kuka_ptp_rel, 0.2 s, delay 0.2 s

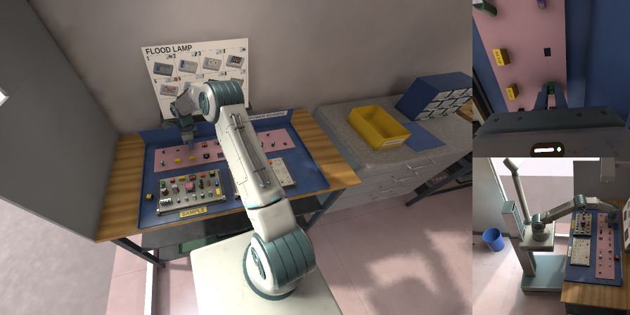R joints -5 57 15 73 -16 52 -61, 671 146 838, -1 0 -100, 100 -9 -1, 12. Torso joints 524. Base. Head -18 51. Camera -4 127 1530, 60 -19 -78, -31 -95 0

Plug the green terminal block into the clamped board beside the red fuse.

PTP_REL {A1 0.17, A2 -1.30, A3 0.22, A4 0.43, A5 0.20, A6 0.84, A7 -0.07}
GRIP(0.0)
